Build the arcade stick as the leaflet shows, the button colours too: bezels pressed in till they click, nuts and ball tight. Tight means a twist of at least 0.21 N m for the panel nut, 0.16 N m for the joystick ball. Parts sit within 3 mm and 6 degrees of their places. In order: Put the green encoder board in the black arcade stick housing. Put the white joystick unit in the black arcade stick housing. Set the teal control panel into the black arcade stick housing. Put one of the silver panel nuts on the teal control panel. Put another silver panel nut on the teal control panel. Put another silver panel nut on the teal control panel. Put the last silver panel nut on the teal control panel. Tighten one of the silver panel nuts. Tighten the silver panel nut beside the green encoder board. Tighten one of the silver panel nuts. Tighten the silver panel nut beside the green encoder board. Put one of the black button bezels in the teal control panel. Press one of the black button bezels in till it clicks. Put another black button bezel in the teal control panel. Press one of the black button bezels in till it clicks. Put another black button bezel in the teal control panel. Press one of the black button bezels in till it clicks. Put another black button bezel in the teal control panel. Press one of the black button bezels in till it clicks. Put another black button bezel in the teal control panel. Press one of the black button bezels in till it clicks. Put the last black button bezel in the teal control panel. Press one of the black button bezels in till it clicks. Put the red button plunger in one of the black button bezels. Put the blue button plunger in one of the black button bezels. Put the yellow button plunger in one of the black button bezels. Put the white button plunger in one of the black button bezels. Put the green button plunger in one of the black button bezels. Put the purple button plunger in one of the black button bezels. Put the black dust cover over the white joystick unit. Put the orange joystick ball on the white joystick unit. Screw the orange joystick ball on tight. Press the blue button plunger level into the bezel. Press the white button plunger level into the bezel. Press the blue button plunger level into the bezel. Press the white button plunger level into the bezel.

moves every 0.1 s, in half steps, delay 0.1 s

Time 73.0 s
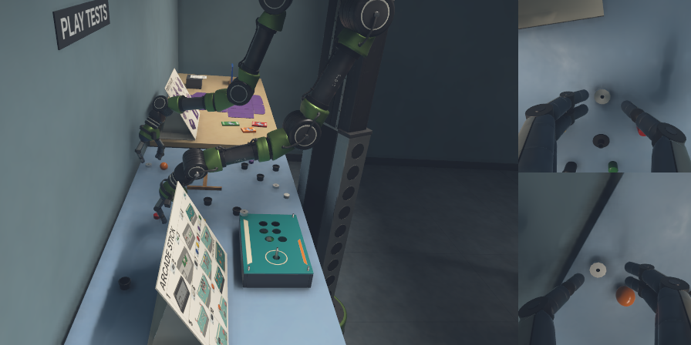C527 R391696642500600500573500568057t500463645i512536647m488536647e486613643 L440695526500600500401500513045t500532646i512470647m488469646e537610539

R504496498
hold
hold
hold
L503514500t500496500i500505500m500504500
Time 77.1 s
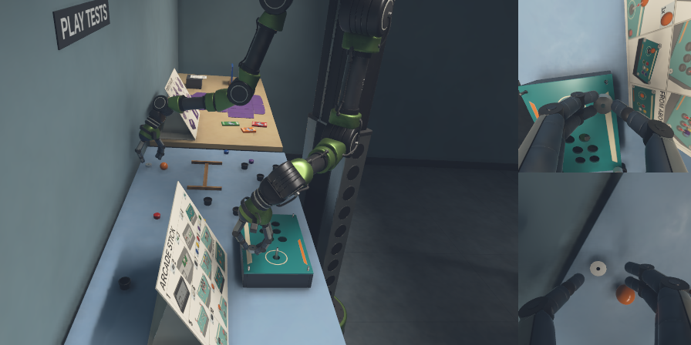C527 R392695642500600500573500568057t500463645i512536647m488536647e486613643 L504674472500600500401500513018t500518645i512483646m488483646e569617543

hold
hold
hold
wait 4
L502518497
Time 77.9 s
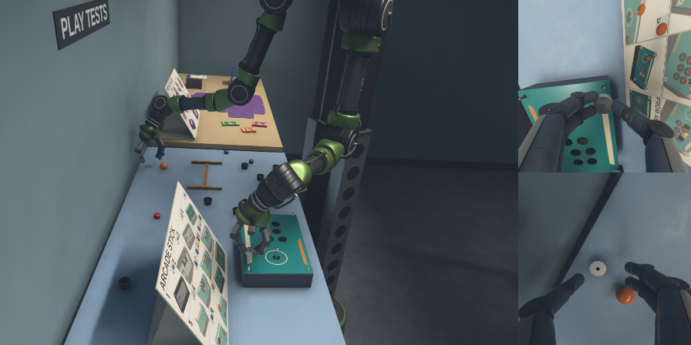C527 R392695642500600500573500568057t500463645i512536647m488536647e486613643 L503674470500600500401500513018t500518645i512483646m488483646e568617540

L502538494
L503548492
L504544495
L502532497
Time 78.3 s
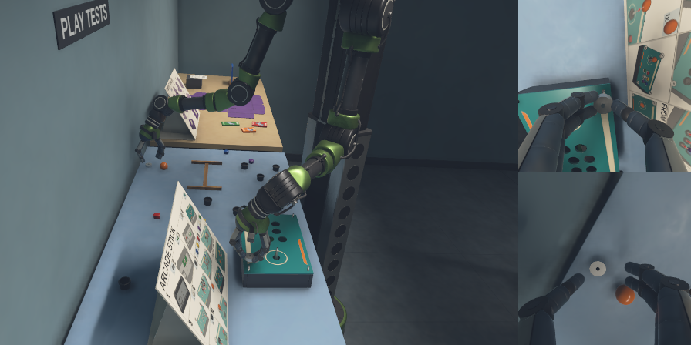C527 R392695642500600500573500568057t500463645i512536647m488536647e486613643 L503680469500600500401500513018t500518645i512483646m488483646e567617539

L503522500
L502516501
L502512501
hold
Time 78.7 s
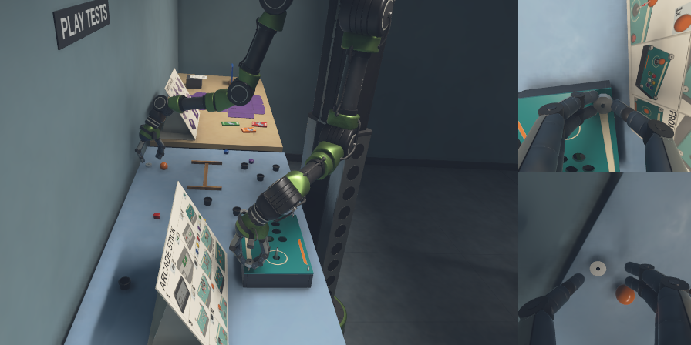C527 R392695642500600500573500568057t500463645i512536647m488536647e486613643 L503684469500600500401500513018t500518645i512483646m488483646e567616539

hold
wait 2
L503506500t500495499i500504499m500504499
L503510500t500499500i500501500m500501500
L503510500t500502500i500498500m500498500
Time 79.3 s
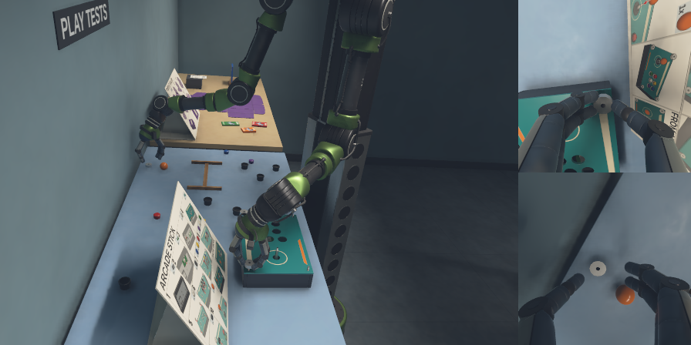C527 R392695642500600500573500568057t500463645i512536647m488536647e486613643 L503685469500600500401500513018t500518645i512483646m488483646e567616539

Lt500503500i500497500m500497500
L502502501t500504500i500496500m500496500
Lt500505500i500494500m500495500
hold
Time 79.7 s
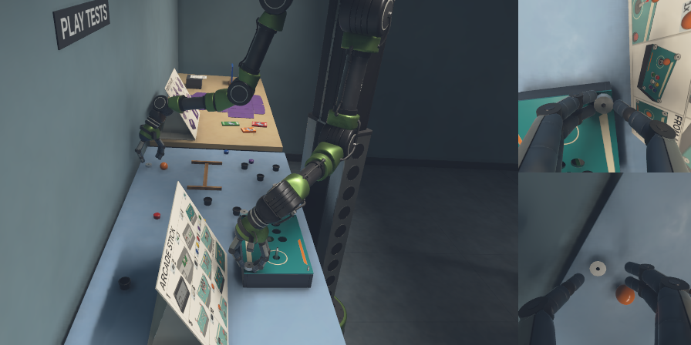C527 R392695642500600500573500568057t500463645i512536647m488536647e486613643 L503686469500600500401500513025t500522645i512480647m488479647e567616538

Lt500503500m500497500
R502506501 L502488501t500507500i500493500m500493500
R499522502 L502470501t500507500i500493500m500493500
R497532500 L507450513500506500500t500506500
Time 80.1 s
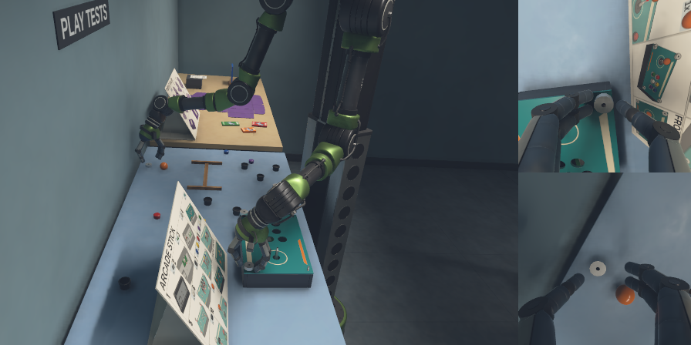C527 R392696642500600500573500568057t500463645i512536647m488536647e486613643 L503686469500600500401500513037t500527645i512474647m488474647e567616539

R497536500 L514438537500516500500
R500528500 L523430564500524500500m500498500
L530422588500528500500m500499500
L535414600500530500500
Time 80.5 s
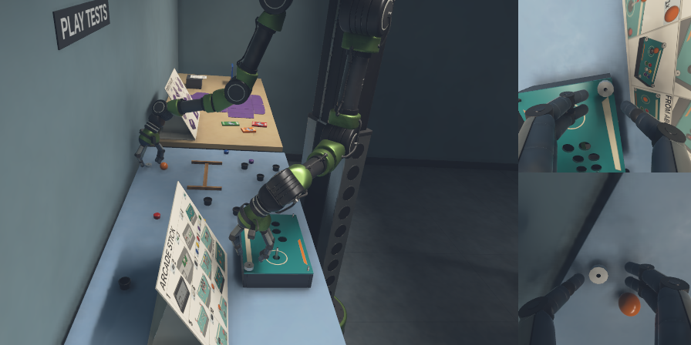C527 R391702642500600500573500568057t500463645i512536647m488536647e483612643 L505676475500600500402500521045t500532645i512469647m488469647e571617545

L537410604500532500500
L539408605501532498500
L537408604501532498500
L536410603501532498500
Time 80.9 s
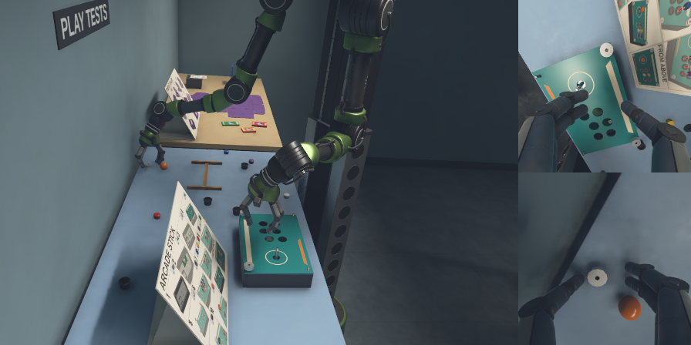C527 R391702642500600500573500568057t500463645i512536647m488536647e483612643 L511661492500600499407500538045t500532645i512469647m488469647e579616556

L534412601503532500500
L533422590503532500500
R502498501 L527438572503530500500
L520458549503526500500
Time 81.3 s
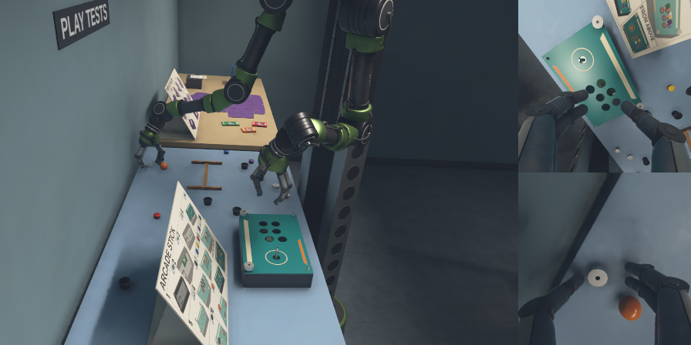C527 R391702642500600500573500568057t500463645i512536647m488536647e483612643 L516647508500600499416500554046t500532645i512469647m488469647e586614562

L510478526
hold
L503498502
hold
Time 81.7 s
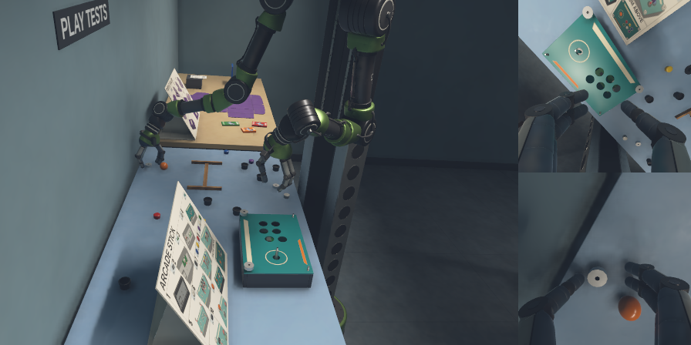C527 R391702642500600500573500568057t500463645i512536647m488536647e482612643 L517643512500600500421500561046t500532645i512469647m488469647e586614563

L504500501500500500500
Rt500504500i500496500m500496500
Rt500505500i500495500m500495500
Ri500495500m500495500
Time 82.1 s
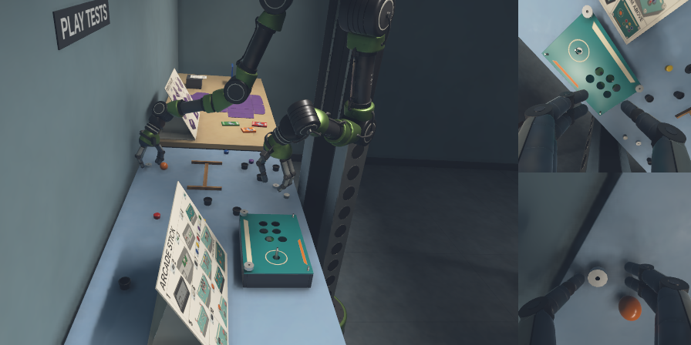C527 R391702642500600500573500568052t500465645i512534647m488534647e483612643 L518643512500600500421500561046t500532645i512469647m488469647e587614563

Rt500505500i500495500m500495500
Rt500505500i500495500m500495500
Rt500505500i500495500m500495500
Rt500505500i500495500m500495500 L503498500
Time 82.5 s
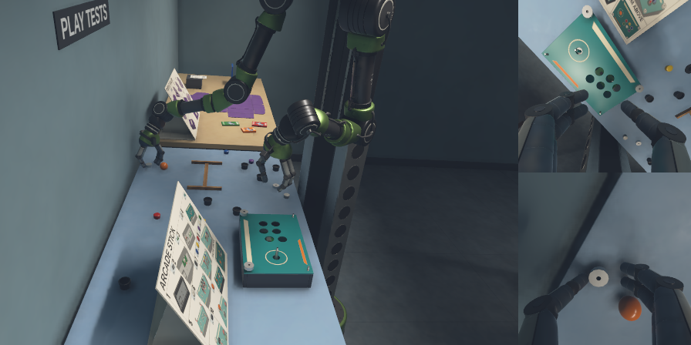C527 R391702642500600500573500568041t500470645i512529647m488528647e483612643 L518644512500600500421500561046t500532645i512469647m488469647e587614563

Rt500505500i500495500m500495500
Rt500505500i500495500m500495500
Rt500505500i500495500m500495500
Rt500505500i500495500m500495500
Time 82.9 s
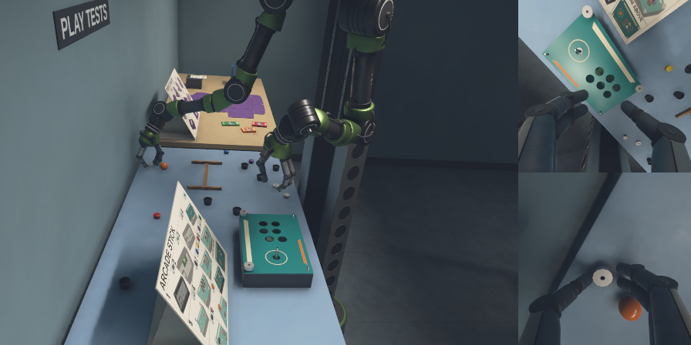C527 R391702642500600500573500568030t500476645i512523647m488523647e483612643 L518643512500600500421500561046t500532645i512469647m488469647e586614563

Rt500505500i500495500m500495500
Rt500505500i500495500m500495500
Rt500505500i500495500m500495500
Rt500499500i500495500m500499500
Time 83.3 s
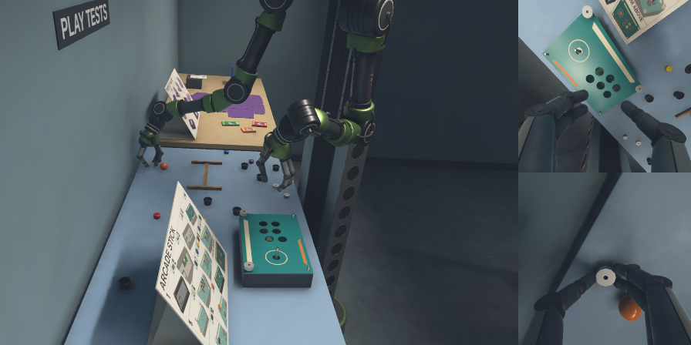C527 R391702642500600500573500568021t500481646i512518647m488519647e483612643 L518643512500600500421500561046t500532645i512469647m488469647e586614563

Rt500502499i500498499m500498499
Rt500507497i500496498m500495498
Rt500511496i500494497m500493497
Rt500509497i500495498m500494498
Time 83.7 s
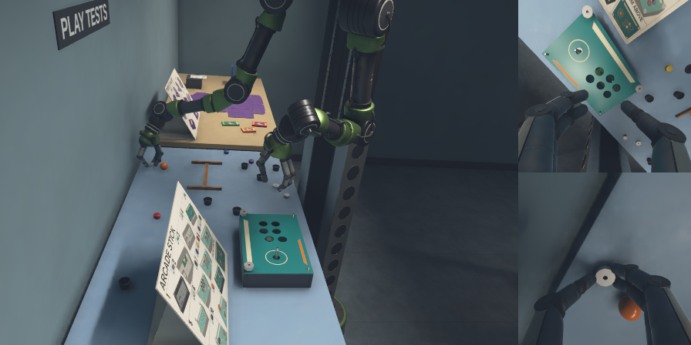C527 R391702642500600500573500568019t500481645i512517646m488518647e483612643 L518643512500600500421500561046t500532645i512469647m488469647e586614563

Rt500507498
Ri500494498
R503490500
R503474500
R509454495500496500500
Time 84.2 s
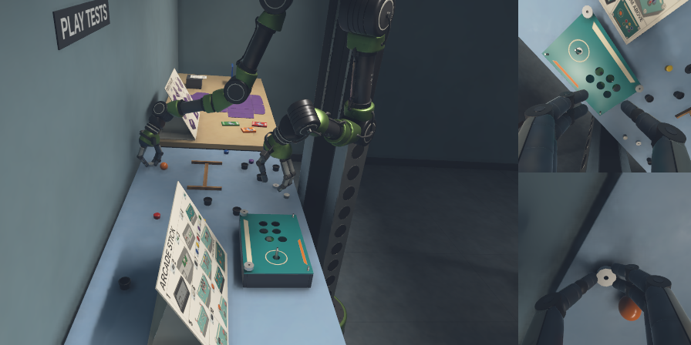C527 R391702642500600500573500568018t500482645i512517646m488517646e483612643 L518643512500600500421500561046t500532645i512469647m488469647e586614563

R524434486500488500500
R548424469500478500500
R574424452500474500500t500507498i500493498
R597432436500472500500t500508497i500492497m500494498
